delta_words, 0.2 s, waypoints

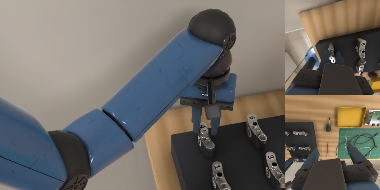R 320 544 327, 0 100 0, 36 0 -93, 94. L 85 677 591, 0 100 0, 98 0 -22, 23. Camera 784, -4 71 71, 100 6 0

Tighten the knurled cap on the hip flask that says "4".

R right 0 L left 11 down 1 near 3 ccw 54 open 1
